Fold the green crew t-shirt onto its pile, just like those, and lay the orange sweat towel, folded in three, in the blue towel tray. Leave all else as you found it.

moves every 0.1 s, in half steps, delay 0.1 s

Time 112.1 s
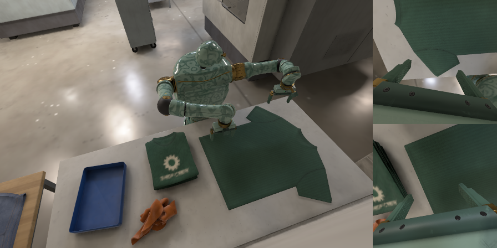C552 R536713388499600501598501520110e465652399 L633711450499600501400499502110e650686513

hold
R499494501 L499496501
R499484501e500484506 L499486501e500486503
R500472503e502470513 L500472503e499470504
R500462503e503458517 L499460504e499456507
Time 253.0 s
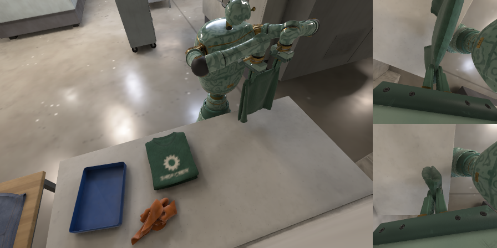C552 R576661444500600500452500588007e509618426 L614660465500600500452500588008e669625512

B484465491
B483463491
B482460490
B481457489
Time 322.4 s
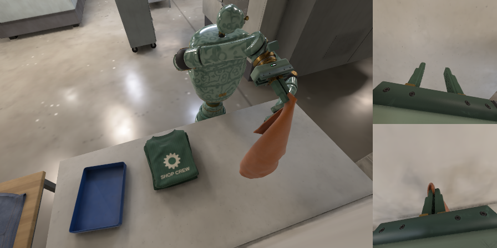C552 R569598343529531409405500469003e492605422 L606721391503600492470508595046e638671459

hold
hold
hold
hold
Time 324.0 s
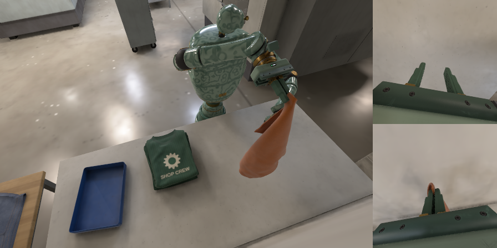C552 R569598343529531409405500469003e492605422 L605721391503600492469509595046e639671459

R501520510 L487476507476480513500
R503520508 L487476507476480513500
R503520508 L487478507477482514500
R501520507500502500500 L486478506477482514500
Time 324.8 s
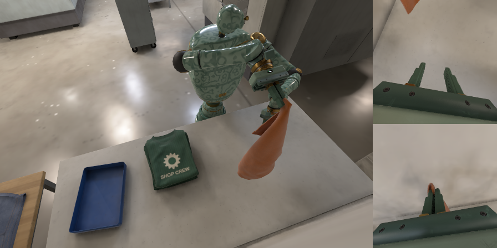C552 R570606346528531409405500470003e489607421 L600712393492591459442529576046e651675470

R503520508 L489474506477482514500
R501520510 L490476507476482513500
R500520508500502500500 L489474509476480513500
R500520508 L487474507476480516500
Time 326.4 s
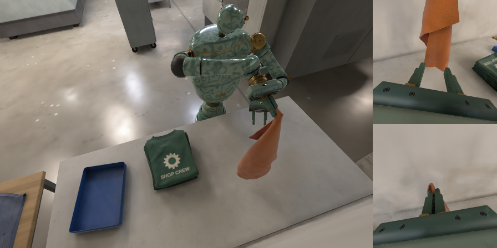C552 R572625351528531409404500471003e487611419 L584693395482532407404515524046e648700488

R501518507e500500500 L477480503473490521500
R501518507e501502499 L480480503475490520500
R500512506 L489488503485494513500
R500504503 L496496501494498506500
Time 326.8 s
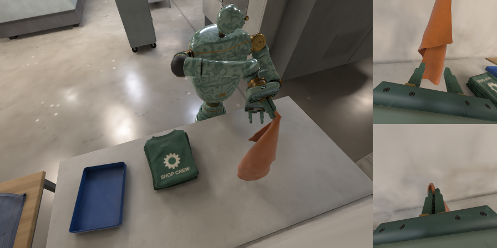C552 R572629353528531409404500471003e487611419 L580689395486512402401502515046e640709492

hold
hold
hold
hold
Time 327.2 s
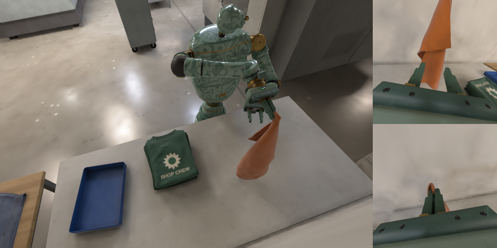C552 R573630353528531409404500471003e487611419 L579689395486509401401500514046e639710493

hold
hold
hold
hold
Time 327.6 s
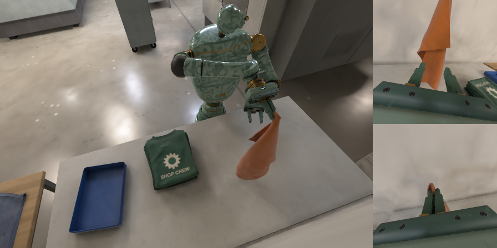C552 R573630353528531409404500471003e487611419 L579689395486509401401500514046e639710493

hold
hold
hold
hold
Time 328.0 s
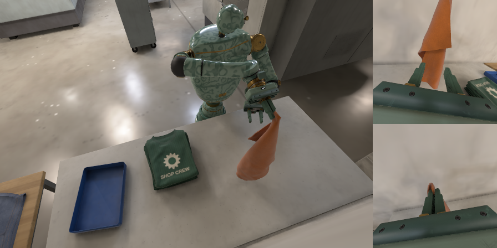C552 R572630353528531409404500471003e487611419 L579689395486509401401500514046e639710493

hold
hold
hold
hold
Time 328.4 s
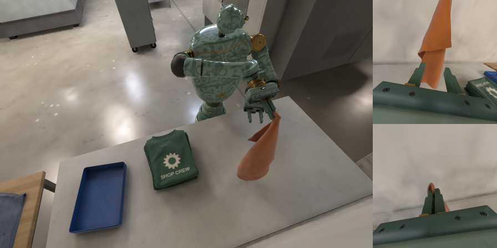C552 R572630353528531409404500471003e487611419 L579689395486509401401500514046e639710493

hold
hold
hold
hold
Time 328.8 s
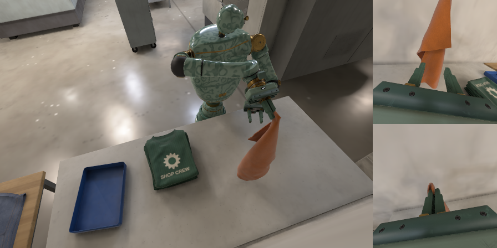C552 R572630353528531409404500471003e487611419 L579689395486509401401500514046e639710493

hold
hold
hold
hold
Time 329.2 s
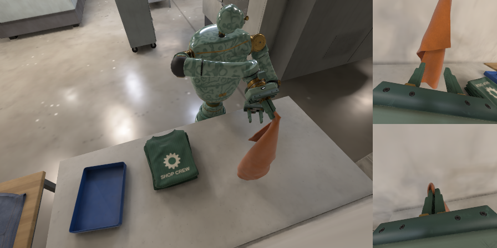C552 R572630353528531409404500471003e487611419 L579689395486509401401500514046e639710493

hold
hold
hold
hold
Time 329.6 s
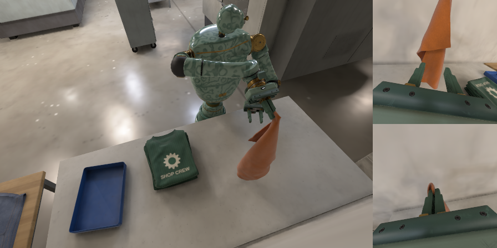C552 R572630353528531409404500471003e487611419 L579689395486509401401500514046e639710493

hold
hold
hold
hold
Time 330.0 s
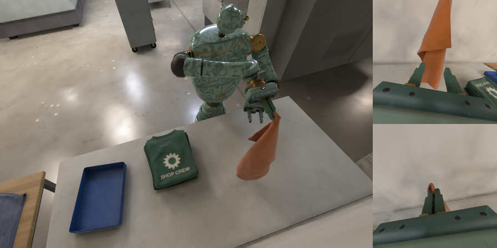C552 R572630353528531409404500471003e487611419 L579689395486509401401500514046e639710493

hold
hold
hold
R503498506500504500500 L494498503500494500500
R507498510500506500500e521482510 L492496503500488500500
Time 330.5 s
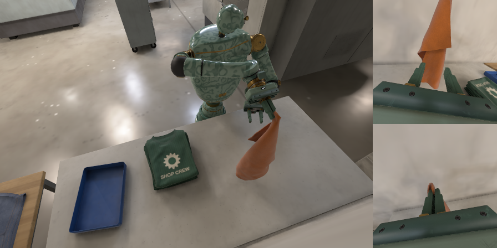C552 R572630353528531409404500471003e487611419 L579689395487509401401500513046e639710493

R511498514503508500500e527476515 L489494506500482500500
R513498515503510500500e531476517 L487494507499480499503
R514500517503512500500e537478517 L484496507499478499500
R514500517504514501500e541480518 L484494507499476501500
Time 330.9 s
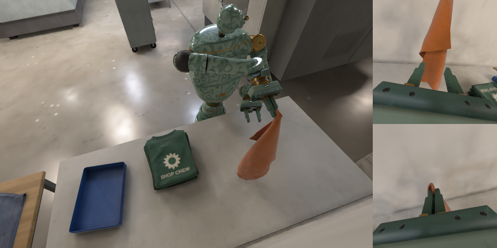C552 R575630356522532408403500477003e492607421 L577688396500508400400500501049e630714492

R514500520504514501500e541484518 L483492509499474501500
R516500521503514500500 L483492509500472500503
R517498520503514500500 L482492510500472500500
R517498520504514501500 L482492510499472499500
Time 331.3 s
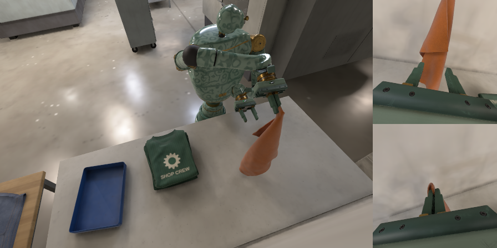C552 R578630360512535407401501487003e500604425 L573686398519508402402500481052e614719491

R517498522504514501500 L482494510499472499500
R516500521503514500500 L482494510500474500500
R510500513 L489494509500484500500e472492486
R503498506500504500500 L496496504e513488476
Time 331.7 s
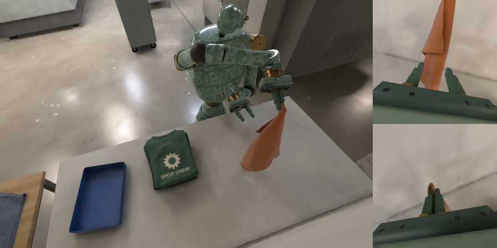C552 R582630364503538407400500497003e509603429 L569685400537508407407500463052e597720490

R503498503500502500500 L499498501500496500503e514488477
R509500508503506500500 L493496504500488500500e479492487
R510498515503510500500 L487494507500484500500e463492492
L490496507500488500500e484490485
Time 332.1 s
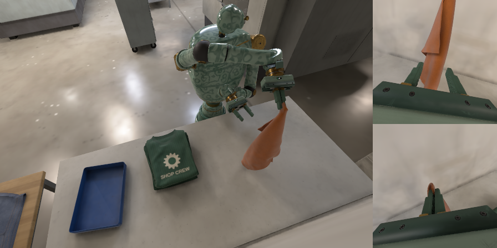C552 R583630365500539408400500500003e512603430 L568684400543507410410500457055e597717486

L497498503e510488479
R503500503500502500500 L496498501500494500500e503490483
R509500508503508500500 L493496504500488500500
R507498513 L490496507500488500500e473494493
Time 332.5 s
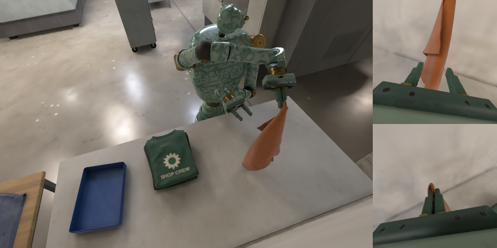C552 R584630366497539408400500503003e515602431 L567684401549507413413500451055e595715483

R504498510500504500500 Le494490486
L497498500500498500500e511488480
R503500503501502501500 L497498500500494500500e498490484
R507500510501506501500 L493498504500490500500
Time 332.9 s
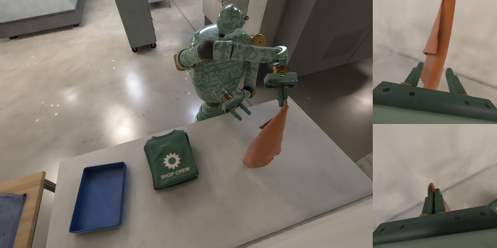C552 R585630367494540408400500506003e518602433 L566684401553507415415500447055e593713480

L492496506500492500500
R503498506 L497496506500496500500
L499498501
hold
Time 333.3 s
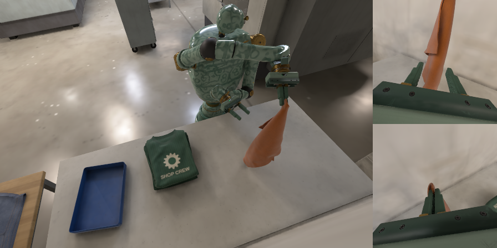C552 R586630369492540409400500509003e520603434 L565683402557507418418500443055e590712479

hold
hold
hold
hold
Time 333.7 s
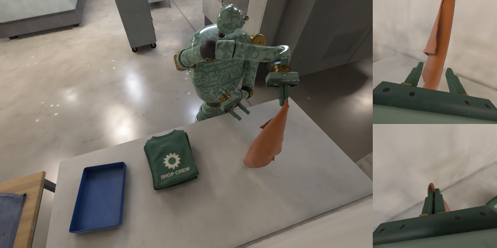C552 R586630369492540409400500509003e520603434 L565683402557507418418500443055e590712479

hold
hold
hold
hold
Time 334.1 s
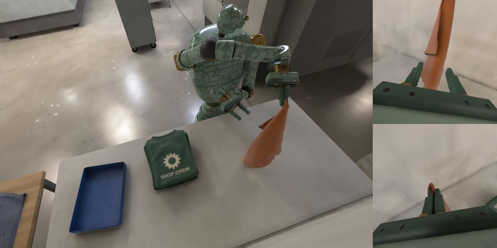C552 R586630368492540409400500509003e520603434 L565683402557507418418500443055e590712479

hold
hold
hold
hold
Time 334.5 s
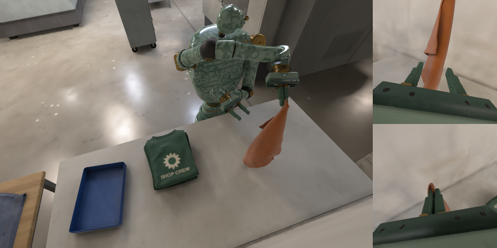C552 R586630368492540409400500509003e520603434 L565683402557507418418500443055e590712479

hold
hold
hold
hold
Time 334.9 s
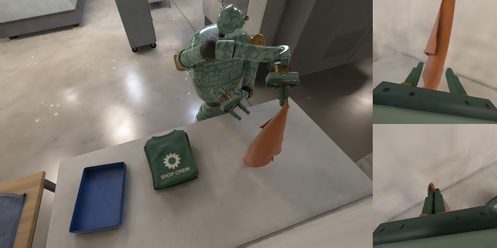C552 R586630368492540409400500509003e520603434 L565683402557507418418500443055e590712479

hold
hold
hold
hold
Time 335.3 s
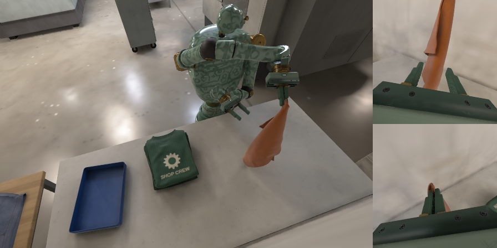C552 R586630368492540409400500509003e520603434 L565683402557507418418500443055e590712479

hold
hold
hold
L514498483500496500496
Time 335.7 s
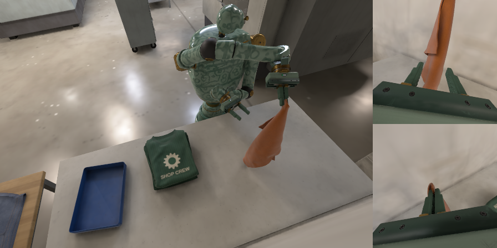C552 R586630368492540409400500509003e520603434 L565683402557507418418500443055e590712479

L527496464499494499500
L532496456499494499496
L532496456499494499500
L531496457497494500496e515480473
